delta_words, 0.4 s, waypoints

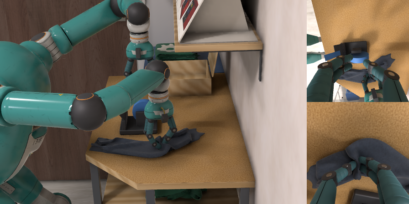R -9 754 1388, 1 100 0, -96 1 -27, 4, tips 0 -12 146, 12 9 147, -12 10 147. L -63 619 1553, 1 100 1, 99 0 -15, 24, tips 0 21 146, 12 -20 146, -12 -21 147. Base. Camera 774, -2 41 91, 100 4 0

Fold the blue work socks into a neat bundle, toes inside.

R left 9 up 16 near 2 tipaway 0 close 4t500531481i500476486m500474487 L right 1t500500500i500500500m500500500 B500500500
